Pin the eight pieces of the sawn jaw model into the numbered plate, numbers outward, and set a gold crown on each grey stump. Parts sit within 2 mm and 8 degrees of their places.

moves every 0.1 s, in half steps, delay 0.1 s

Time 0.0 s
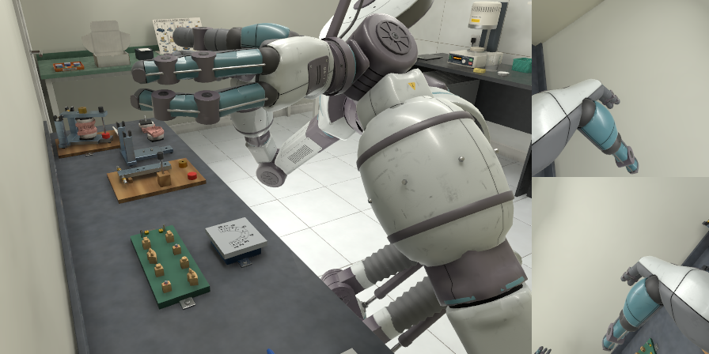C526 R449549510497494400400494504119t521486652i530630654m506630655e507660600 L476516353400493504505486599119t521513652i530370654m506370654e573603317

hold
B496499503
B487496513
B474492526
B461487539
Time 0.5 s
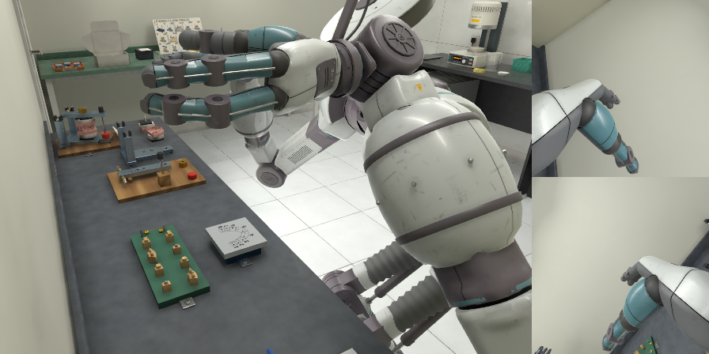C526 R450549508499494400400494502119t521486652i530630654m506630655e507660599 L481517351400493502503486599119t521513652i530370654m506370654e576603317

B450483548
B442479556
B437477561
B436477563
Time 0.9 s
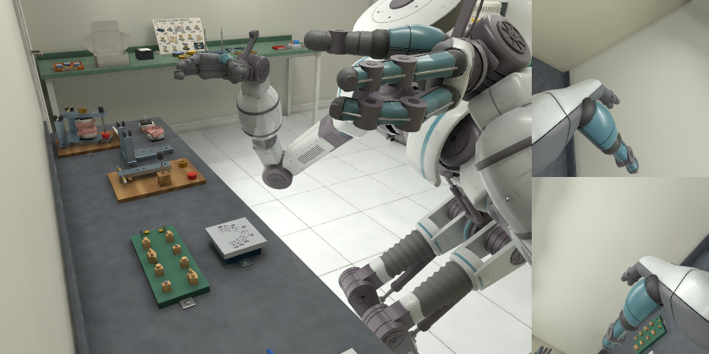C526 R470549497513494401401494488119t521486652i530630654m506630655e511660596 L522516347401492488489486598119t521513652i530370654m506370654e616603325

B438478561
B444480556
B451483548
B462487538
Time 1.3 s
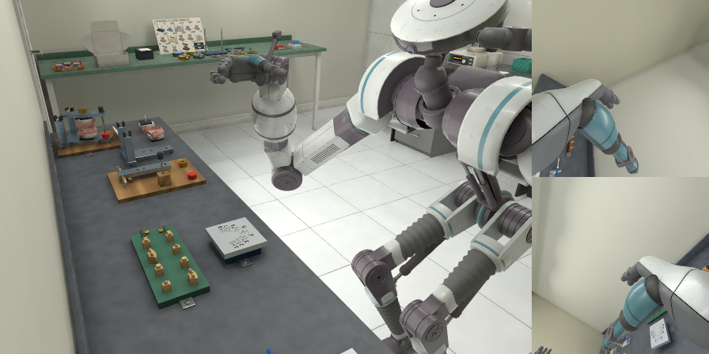C526 R494548488529494404404494471119t521486652i530630654m506630655e518660592 L570516348404492472473486595119t521513652i530370654m506370654e667603343

B474491526
B488496513
hold
hold
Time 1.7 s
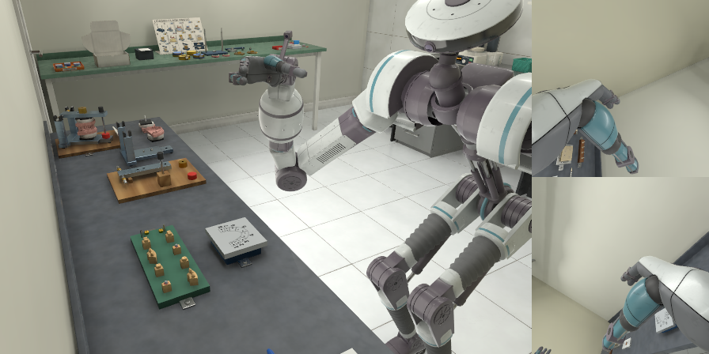C526 R503548486535494407406494465119t521486652i530630654m506630655e521660590 L588516352406492466467487593119t521513652i530370654m506370654e690603354

hold
hold
hold
hold
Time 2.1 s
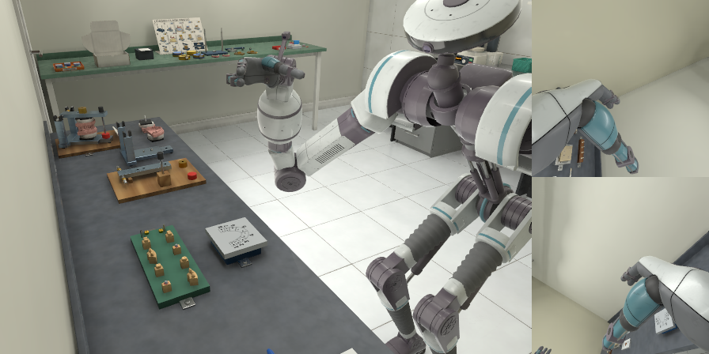C526 R502549486535494406406494465119t521486652i530630654m506630655e521660590 L587516351406492466467486593119t521513652i530370654m506370654e690603354

hold
hold
hold
hold
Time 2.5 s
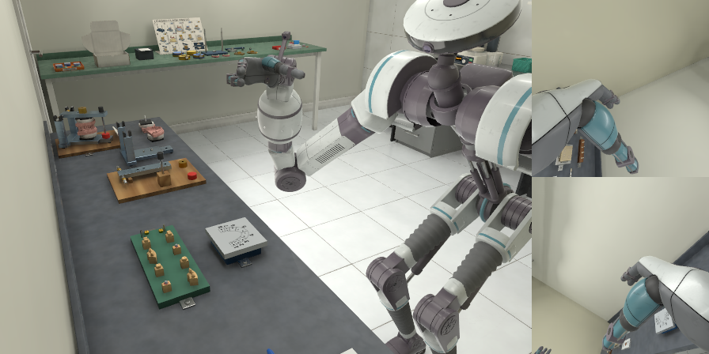C526 R502549485535494406406494465119t521486652i530630654m506630655e521660590 L587516351406493466467486593119t521513652i530370654m506370654e690603354

Li499500500m500504500
Li497500500m500529496
Li494500499m501562475
Li493500499m502563452
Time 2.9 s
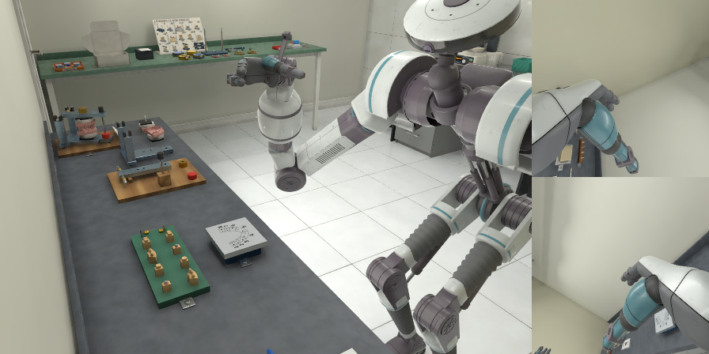C526 R502549485535494406406494465119t521486652i530630654m506630655e521660590 L587516351406493466467486593105t521514652i527371653m506404648e690603354

Lm502539449
Lm502515469
Lm501504489
Lm500502493
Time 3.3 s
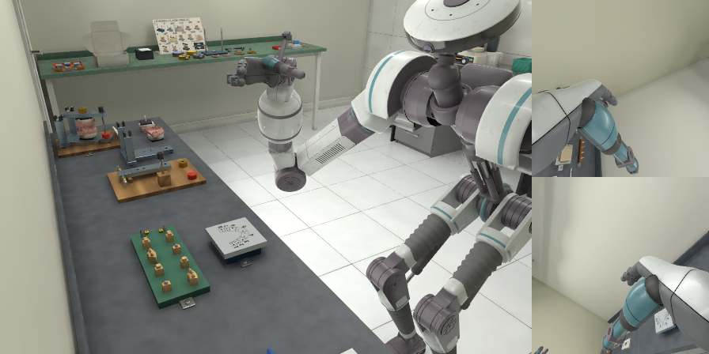C526 R502549485535494406406494465119t521486652i530630654m506630655e521660590 L587516351406493466467486593086t521514652i522371653m508444599e690603354

hold
hold
hold
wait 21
Ri498500500m500488500
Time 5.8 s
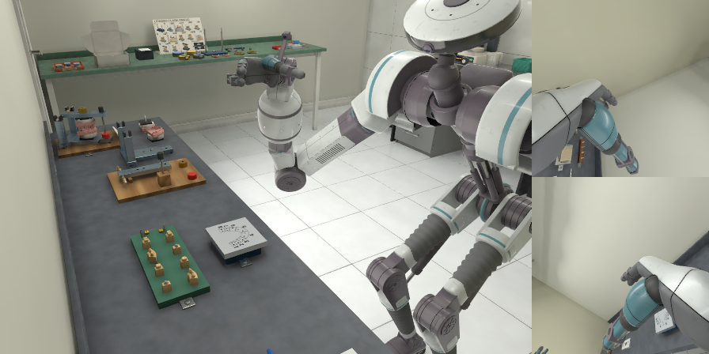C526 R502549485535494406406494465119t521486652i530630654m506630655e521660590 L587516351406493466467486593085t521514652i522371653m508445593e690603354

Ri495500500m500458491
Ri493500499m501433464
Ri494500499m503442446
Rm501470455
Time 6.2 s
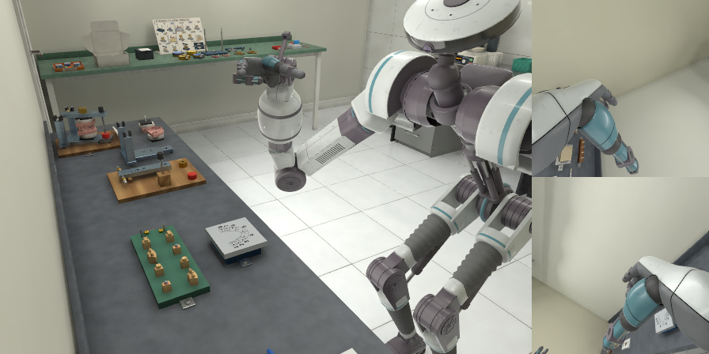C526 R502549485535494406406494465093t521486652i524629653m508571632e521660590 L587516351406493466467486593085t521514652i522371653m508445593e690603354

Rm500494477
Rm501498490
Rm501499494
hold
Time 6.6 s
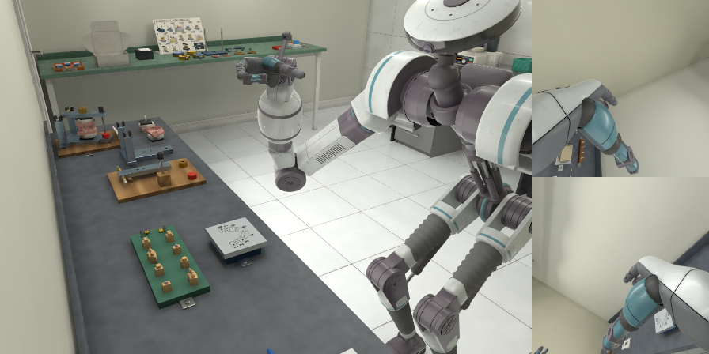C526 R502549485535494406406494465086t521486652i522629653m508555595e521660590 L587516351406493466467486593085t521514652i522371653m508445593e690603354

hold
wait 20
R484486488519502504500t500501500i500493502 L484502495503516502500t500499500i499508502
R469472475536502509500t500504501i500488502 L467504491508532503500t500496501i500511502
R458464469546506512500t500507501i500486501 L454504488509538504500t500493501i500513501
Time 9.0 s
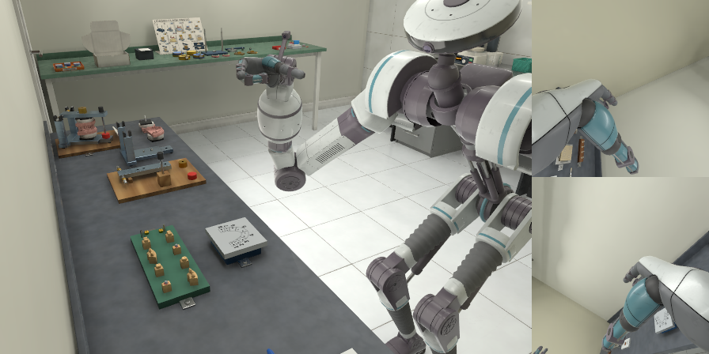C526 R501548485535498406406494465084t521486652i522628653m509555593e518657591 L586516351405492469470486594084t521513652i522372653m508445593e689605354

R459472467545510513500t500509501i500488500e407360511 L449506492508536503500t500491501i500511500
R461470471546512515500t500511500i500490500e415370487 L447506498508536503500t500489500i500510500
R463472470545516516500t500511500i500490500e426372472 L443506503508538503500t500489500i500510500
R459474465545520521500t500511500i500490500 L435506507507538500500t500489500i500511500
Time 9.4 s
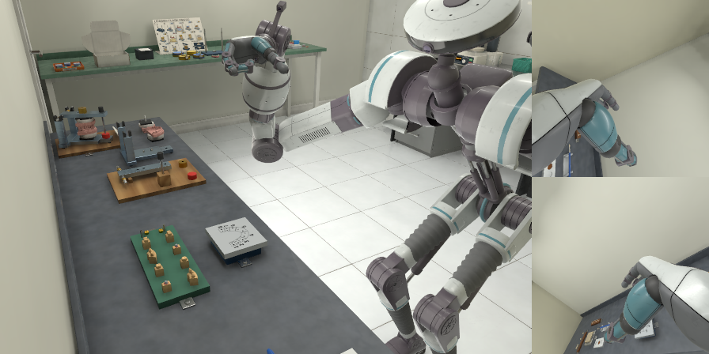C526 R493544478529530409405496468065t522497653i522611654m509555593e499630594 L576517350401492493495479598065t522503653i521389654m508445593e683613355

R459478462543524522500t500510500i500489500 L427510511507538500500t500490500i500511500
R452482457546528529500t500511500i500489500 L415512521507538498500t500489500i500511500
R446484452550532537500t500511500i500489500 L400516531506540495500t500489500i501511500
R442492454549532541500t500511500i501490500 L398518537506536492500t500489500i501511500
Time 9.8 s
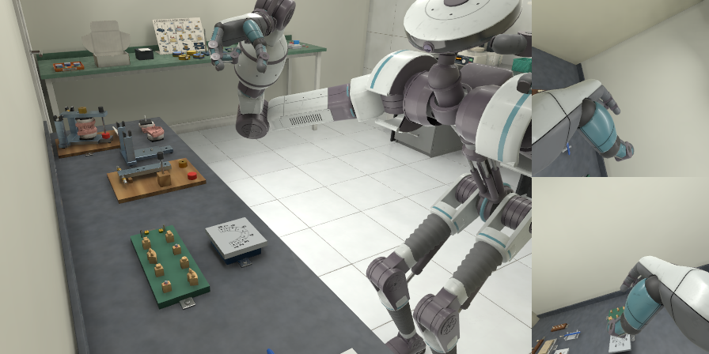C526 R484540471509559420402489481045t522510653i522597654m509555593e487604587 L561519354402491518520474595045t522490653i522403654m508445593e679614354

R444498461543528539500t500511500i501490500 L404520539504532488500t500489500i501511500
R447506471539524539500t500510500i501490500 L412518542501526488500t500490500i501511500e484436481
R451510479534520538500t500510500i500496500 L419518542498522486500t500490500i500504500e481436481
R454514485531516538500t500510500i500496500 L426520540498518483500t500490500i500504500e456458482
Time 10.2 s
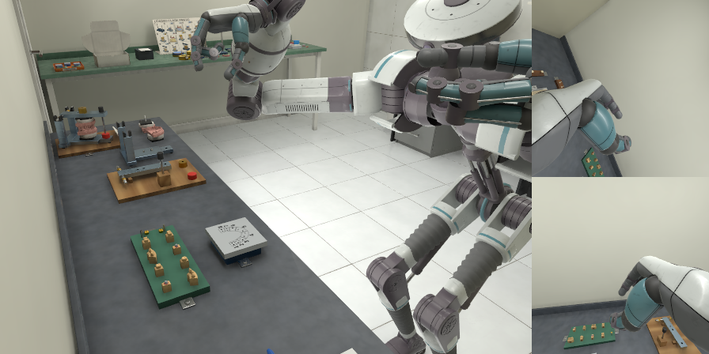C526 R470541464473580446407464494023t521525653i523583655m509554593e482584576 L540523364409498541539469587023t522475653i523418655m508445593e674600349

R455516487531514535500t500506500i500501500 L428520536498514483500t500494500i500499500e425482484
R450522493534514538500t500504499i501492499m500500499 L422522542495514479500t500496499i501508499m500500499
R446528500539514541500t499500500i500499500m499500500e501476516 L410526551490514473500t499500500i500501500m501500500
R439532512544512545500t500502500i500499500e505478531 L401530556485514469500t500497500i500501500
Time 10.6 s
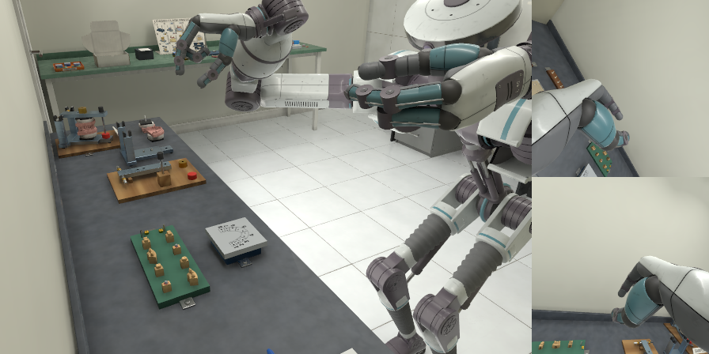C526 R461544463451580466416446493014t522533653i523581654m509555592e481580576 L527527371413509549544466583014t522467653i523419655m508445593e662598347

R434536528551506545500t500506499i500496499e509486552 L391536563482512464500t500494499i500504499m500500499
R429544545559498544500t501517496i502485496m500500496e515510571 L387542565477510461500t501483496i502515496m500500496
R428544561563488539500t500501501i500502501m501500500e525516601 L384546566471508459500t500499501i500498501m499500500
R430546575565480530500t500502500i500499500m501500500e537510625 L385554564465506459500t500497500i500501500m500500501
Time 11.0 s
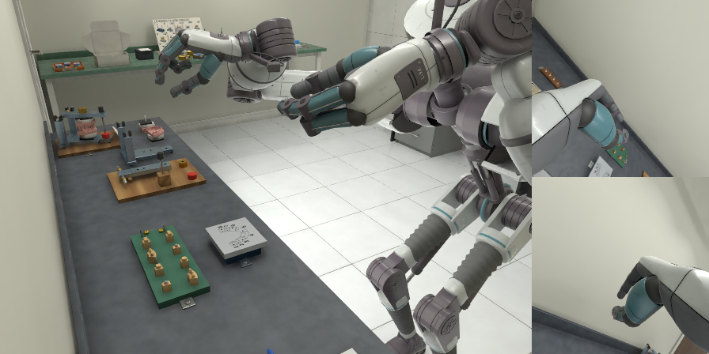C526 R447550468426567495436428473003t522540652i524573653m508555592e483577584 L506536383424535554543465583003t522460652i524427653m509445591e632592347

R436540590565472520500t499493502i498509502m500500502e552490641 L389558562461506459500t499507502i498491502m500500502
R443536597562466506500i499505501m500500501e563482644 L396562557457508461500i499495501m500500501
R449530602559464491500e567474632 L399566549455510464500
R454526603554466480500m500500501e564472612 L402572545452512464500
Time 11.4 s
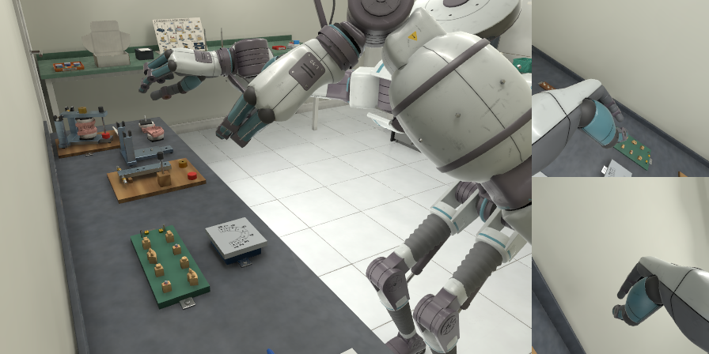C526 R432558485416553510455441433008t521538653i523578654m509555592e492576610 L484549395442568544540476589007t521462653i523422654m509445592e604581354

R460522597547468473500e554472585 L408578537451514466500
R468518591539472467500e540476557 L413582530449516467500
R477512575531478465500e527478537 L419584525447520468500
R484508558523482469500 L426584522447522468500
